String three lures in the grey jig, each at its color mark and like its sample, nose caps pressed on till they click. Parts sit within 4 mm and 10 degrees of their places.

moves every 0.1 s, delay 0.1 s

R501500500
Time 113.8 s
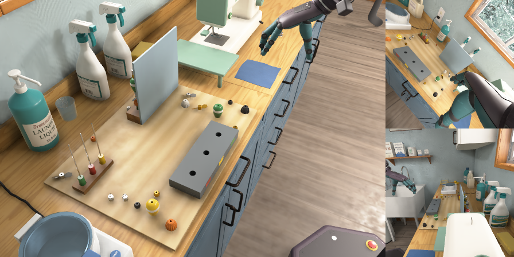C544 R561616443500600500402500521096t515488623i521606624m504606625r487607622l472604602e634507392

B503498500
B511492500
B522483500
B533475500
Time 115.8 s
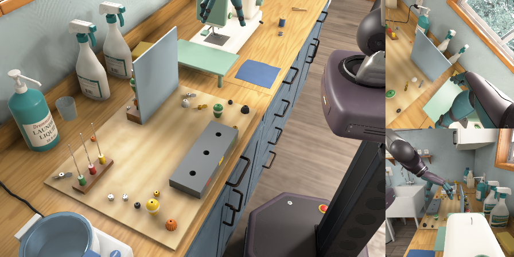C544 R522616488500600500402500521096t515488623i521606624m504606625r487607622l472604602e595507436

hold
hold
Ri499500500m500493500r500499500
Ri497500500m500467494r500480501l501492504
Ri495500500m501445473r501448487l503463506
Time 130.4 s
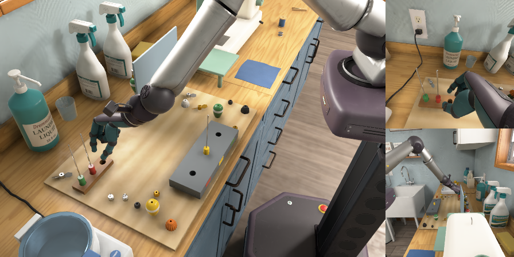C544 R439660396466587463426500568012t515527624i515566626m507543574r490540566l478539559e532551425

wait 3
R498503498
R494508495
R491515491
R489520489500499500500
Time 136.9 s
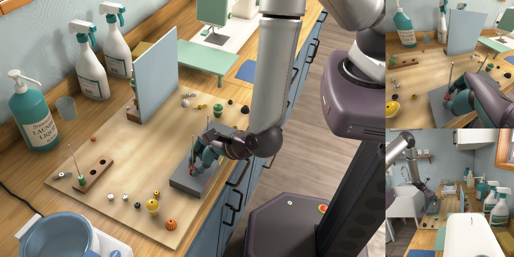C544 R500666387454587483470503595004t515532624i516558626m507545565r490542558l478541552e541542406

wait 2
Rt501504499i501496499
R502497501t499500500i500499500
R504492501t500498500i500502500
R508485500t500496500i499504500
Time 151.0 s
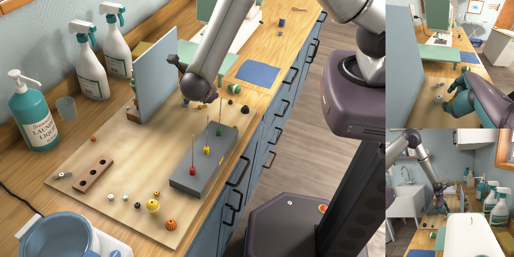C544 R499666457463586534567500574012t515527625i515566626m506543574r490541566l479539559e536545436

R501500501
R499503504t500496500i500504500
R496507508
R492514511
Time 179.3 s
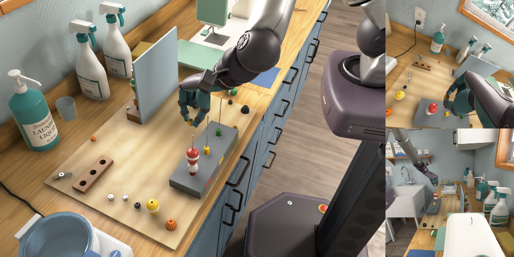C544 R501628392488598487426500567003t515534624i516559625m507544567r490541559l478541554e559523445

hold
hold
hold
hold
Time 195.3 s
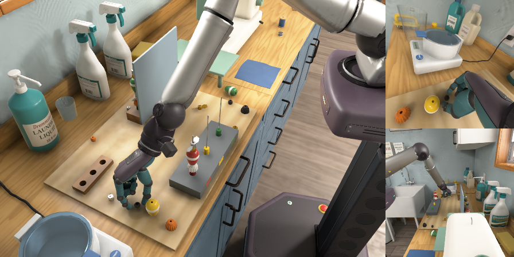C544 R465674367510594467405500470008t515530624i515563626m506543574r490540566l479539560e528562437

Rt500504500i501494500
Rt500504500i501494500
Rt500503499i500496498
Rt501505498i501494497m500500497r500500498l500500498
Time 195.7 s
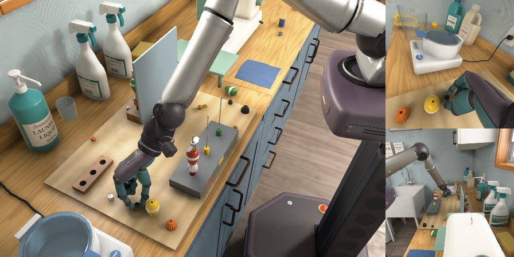C544 R465674367510594467405500470003t515532625i516559626m506543574r490540566l479539560e528562437

Rr500500497l501500497
R502495501t501508498i501493499m500500497
R502488502m500500497r500500497l501500497
R503477508500503500500m500500497r499500497
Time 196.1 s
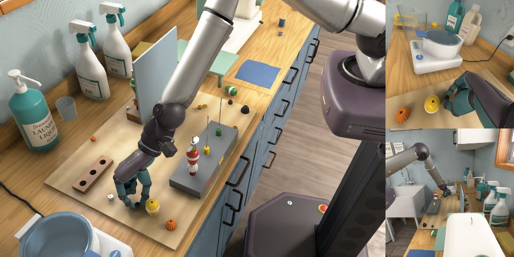C544 R465674367510594467405500470003t515533624i516558626m506543571r491540563l479539557e528561437

R505465517501507500500
R512457529501512500500m500500497r500501498l500501499
R522453538500517500500e530458533
R533453545500520500500
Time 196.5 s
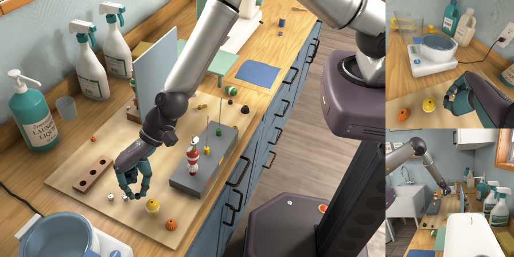C544 R467664371508594467403500477003t515533624i516558626m506544567r490541560l479539555e534549440

R541454548500522500500r499501499l500501499
R546455547500523500500
R549455545500523500500
R551454540500523500500
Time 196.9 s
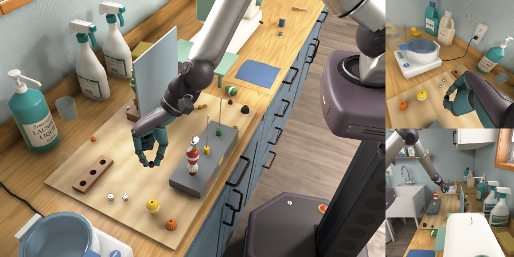C544 R479648387498594465400500503003t515533624i516558626m506544566r490542559l478541554e547537454

R553452535500524500500
R552453523500523499500e564446483
R549456508500522499500e560451471
R540466496501518499500e546464469
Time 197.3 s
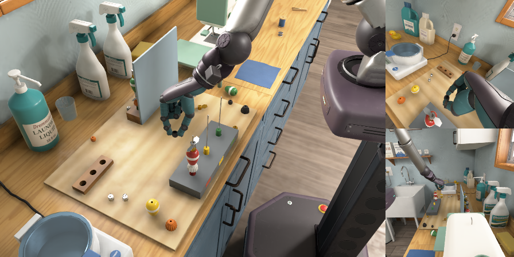C544 R494634396490594467404500527003t515533624i516558626m506544566r490542559l478541554e566521452

R527479488501512499500
R515490487500507500500
hold
hold
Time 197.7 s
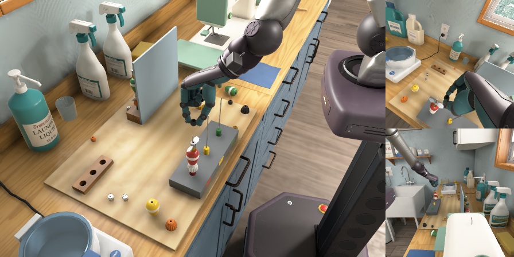C544 R500629392487594468407500538003t515533624i516558626m506544566r490542559l478541554e572516446

R502499498500500500500
hold
hold
hold
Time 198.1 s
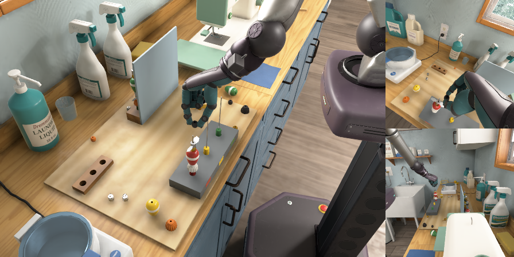C544 R501629392487594468407500538003t515533624i516558626m506544566r490542559l478541554e572516445

hold
R501500497
R500501492
R499502488
R498503487
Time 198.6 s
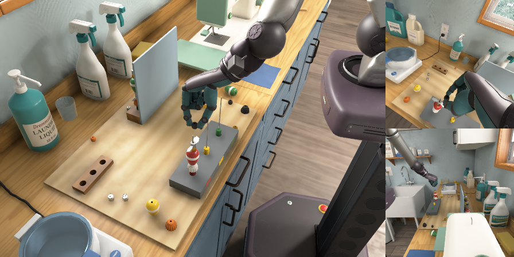C544 R500629390487594468407500538003t515533624i516558626m506544566r490542559l478541554e571516445

R499504490
R500505495
R501506498
R501508500
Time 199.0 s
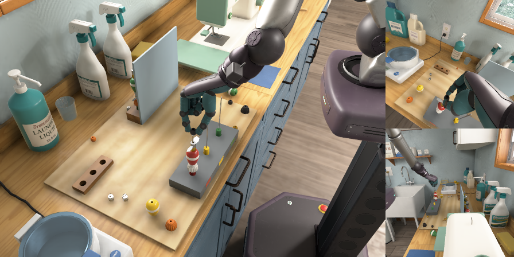C544 R500631387487594468407500538003t515533624i516558626m506544566r490542559l478541554e567518444

R501510501
R501513501
R502515501
R501515500
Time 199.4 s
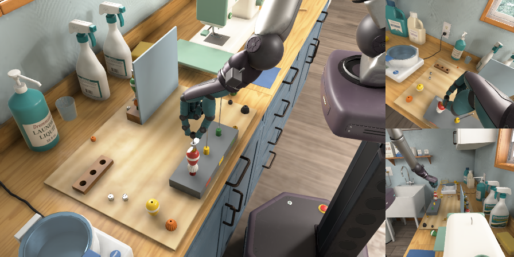C544 R500635387487594468407500538003t515533624i516558626m506544566r490542559l478541554e563521445

R502511500
hold
hold
hold
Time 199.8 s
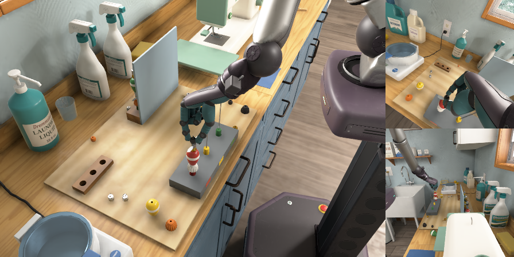C544 R500638387487594468407500538003t515533624i516558626m506544566r490542559l478541554e560523445

hold
Rt501505499i501494498
R501498502t500502500i500498500
R501493502500501500500t500499500i500501500
R499488500500502500500t500497500i500503500
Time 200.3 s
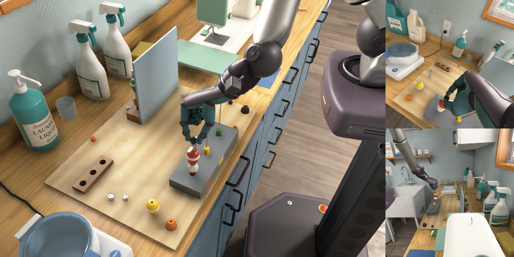C544 R500638387487594468407500538004t515532625i516559627m506544566r490542559l478541554e561522445

R493485490499506501500t500495499i499505499
R485486479497510501500t500493500i499509499m500500502r500499503l500499502
R475496468496515502500t500498500i499506499r500499505l500499504
R467508462496520502500i500503500m500500502
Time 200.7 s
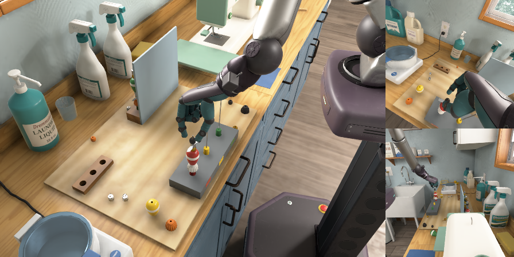C544 R497634384484593468410500544013t515526624i515566626m506544567r490541560l478540555e560522442

R462523462495522503500i500499500m500500502r500500504l501499503
R459535466496524503500i500499500m500500502l501500502
R459543472496524504500m500500502
R459548479496525505500m500500502r500500501l500500501e450560462
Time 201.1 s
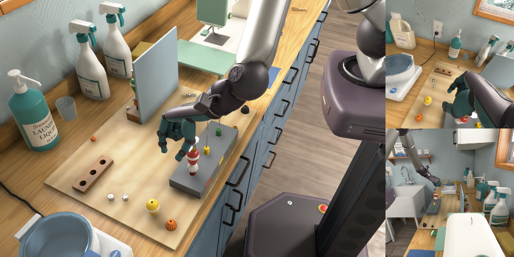C544 R485640373475591468422501563012t515527624i515566625m506543570r490541565l479539559e543535431

R461549489496524505500m500500502
R463549499496524505500m500500502
R468547512497522505500m500500502
R473543520498519505500m500500502
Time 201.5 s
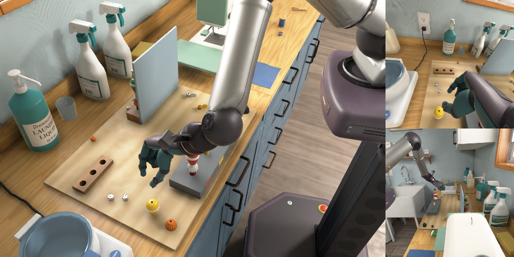C544 R470657370462588473443501582012t515527624i515566625m507543572r490540566l478539560e532552422

R479536519498514504500
R485527513m500501501
R491517506
hold
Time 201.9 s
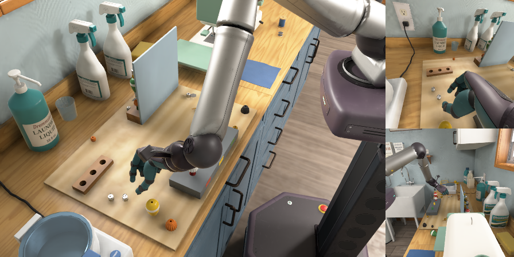C544 R465666374456587477453500588012t515527624i515566625m507543574r490540566l478539560e528561420

hold
hold
hold
hold
hold
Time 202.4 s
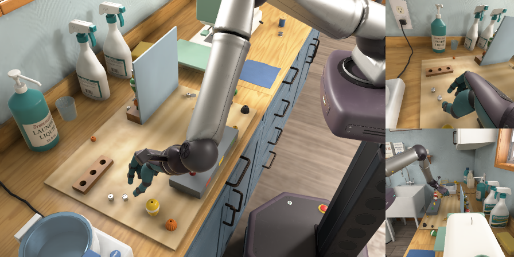C544 R464667374456587477453500589012t515528624i515566625m507544574r490540566l478539560e527562420

R498502500t500503499i500496499
R494505498t500506499i500494499m500500497r500500497l501500498
R490511496t500502500i500498500m499500500r501500500l501500500
R487515494t500504499i500497499m500500498r500500498l500500498
R488516495t500497501i500503501m500500502r500500502l500500501
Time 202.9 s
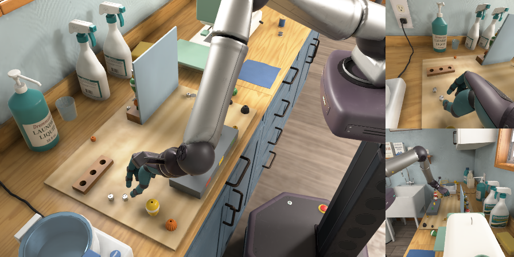C544 R461670373456587477453500588006t515532624i515562625m506544572r490540565l479539559e526565418

R491515496
R495510498
R498505499
hold
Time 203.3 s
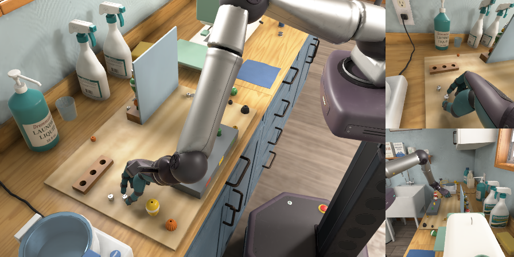C544 R458674372456587477453500589010t515529625i515565626m506544574r490540566l479539560e525569416

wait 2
Rt500506500i500494500
hold
Rt500506500i501493500
Rt500505500i501493500
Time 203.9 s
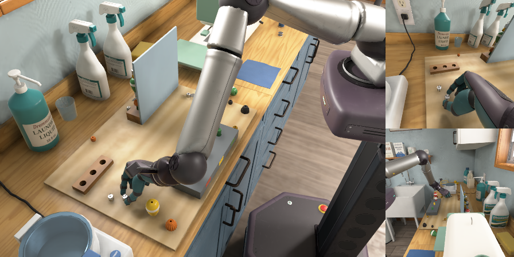C544 R458674372456587477453500588003t515533625i515560626m506544574r490540566l479539560e525569416

Rt500503499i501495499
Rt501506498i501493497m500500497r500500497l500500498
R501498501l501500497
R502492502t501510498i501492498m500500497r500500497
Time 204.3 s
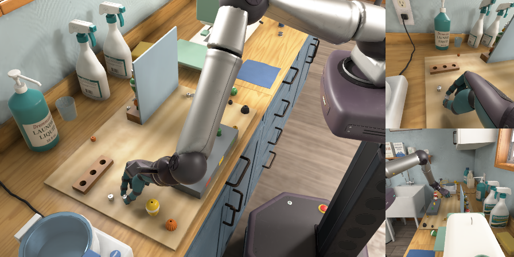C544 R458674372456587477453500588002t515534625i516558626m506544572r490540565l478539558e525569416

R505482503m500500497r500500497l501501497
R512467507500497500500i501491498m500500497r500500497
R520453512500495500500
R529443518500492500500m500500497r500501498l500501498
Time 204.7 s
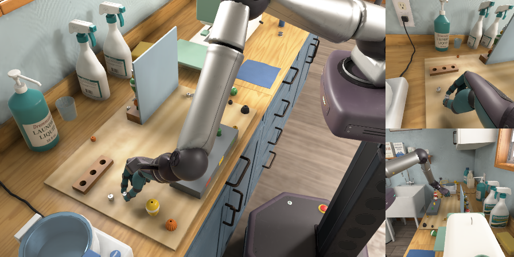C544 R461667373456587476452500588001t515535625i516559626m507544569r490540561l479540555e527562419

R536438522500491500500
R541437525500489500500
R544439528500489500500
R547442532501488500500e550439538
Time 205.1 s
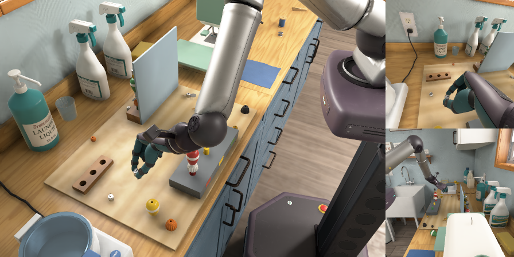C544 R470650379458586472444500583001t515535625i516558626m507544566r490541559l479541553e537543430

R550447536501488500500
R555454537500488500500
R559461535500488499500
R561471525500489499500
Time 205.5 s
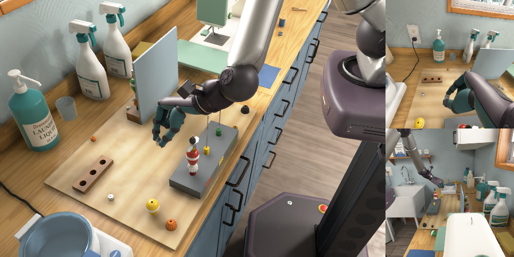C544 R485635389462586467434500575001t515535625i516558626m507544566r490541559l479541553e556525440

R557480513500490499500
R542490501
R525498494500495500500
R512501493
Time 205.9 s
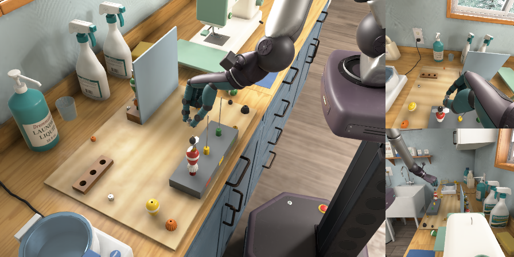C544 R501628393466587464427500569001t515535625i516558626m507544566r490541559l479541553e569517441

hold
hold
hold
hold
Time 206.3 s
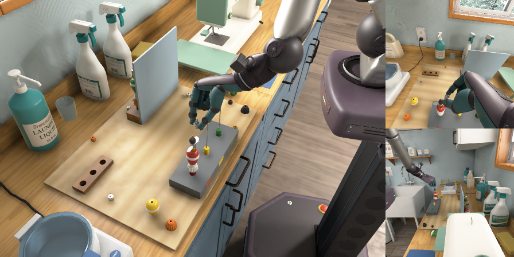C544 R502629391466587463426500567001t515535625i516558626m507544566r490541559l479541553e569517441

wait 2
R499501498
R497502494
R495504491
R494505490
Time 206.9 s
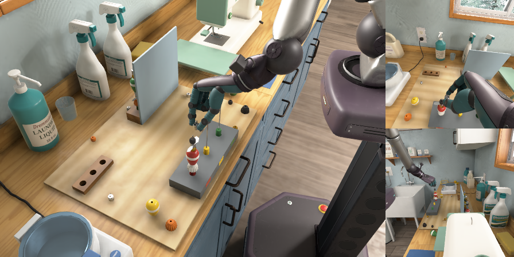C544 R502630390466587463426500567001t515535625i516558626m507544566r490541559l479541553e567518440

R496505493
R498505496
R501504499
R501503500
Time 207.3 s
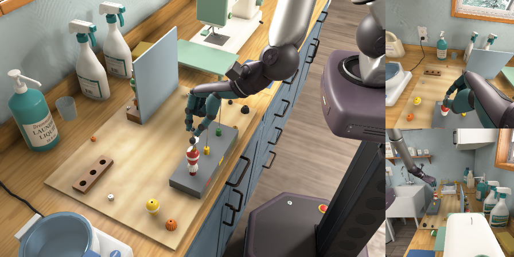C544 R500631388466587463426500567001t515535625i516558626m507544566r490541559l479541553e563520440

R501503501
R501504501
R501505501
R502506501
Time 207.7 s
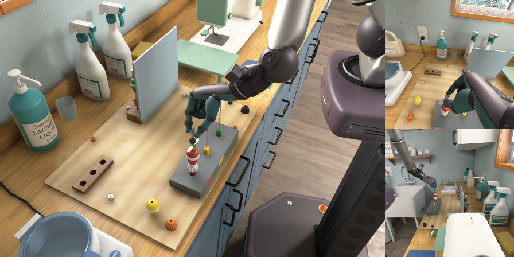C544 R500633388466587463426500567001t515535625i516558626m507544566r490541559l479541553e562521440

hold
hold
hold
hold
